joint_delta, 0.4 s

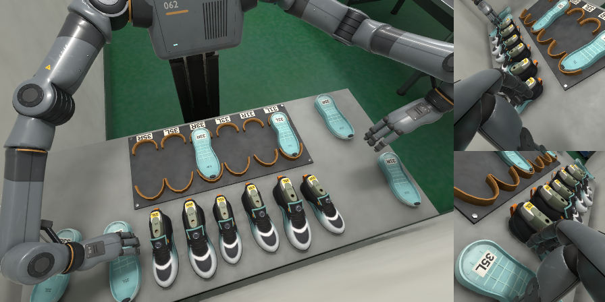R joints 54 54 -66 32 -60 82 63, 593 -386 86, 1 -13 -99, -11 99 -13, 87, tips 17 -5 123, 28 98 125, 6 98 125, -17 98 121. L joints 27 62 -2 82 91 -105 -74, 530 455 235, 0 14 -99, -8 99 14, 83, tips 17 3 123, 28 -97 125, 6 -96 124, -17 -97 121. Torso joints 739. Base. Camera 755 -109 796, -47 15 -87, 29 96 1

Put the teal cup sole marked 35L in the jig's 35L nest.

R494481497474500489483501t500500500i500500500m500500500r500500500 L502499499498499500499501t500500500i500500500m500500500r500500500
